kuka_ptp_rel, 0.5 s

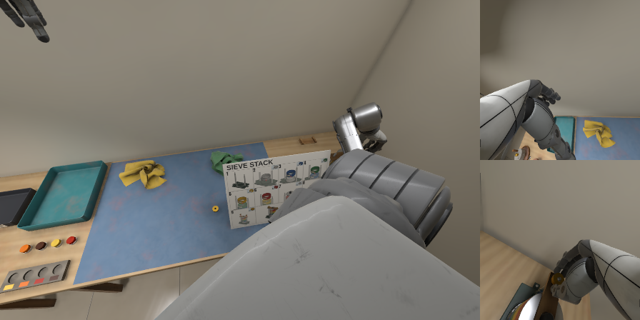R joints -18 34 47 97 1 -102 80, 122 -818 184, 1 0 -100, -61 -79 -1, 21, tips 16 32 134, 25 69 136, 7 70 135, -11 64 131. L joints 106 29 -61 83 71 -97 73, 693 -62 669, 0 0 -100, -100 0 0, 104, tips 9 10 133, 25 -112 135, 6 -113 135, -11 -113 131. Torso joints 890. Base. Head -43 52. Camera 110 -56 782, 45 -43 -79, -69 -73 0

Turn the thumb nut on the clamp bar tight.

R: PTP_REL {A1 2.17, A2 0.56, A3 -0.07, A4 -2.29, A5 -1.86, A6 -3.36, A7 4.30}
R: GRIP(27.4)
R: SET_thumb({thumb_x -0.3, thumb_y -5.3, thumb_z 0.7})
R: SET_index({index_x 0.8, index_y 5.1, index_z 0.3})
R: SET_middle({middle_x -0.3, middle_y 3.9, middle_z 0.5})
R: SET_ring({ring_x 0.0, ring_y 2.6, ring_z 0.0})
L: PTP_REL {A1 0.00, A2 -0.04, A3 -0.03, A4 -0.13, A5 -0.01, A6 0.05, A7 -0.08}
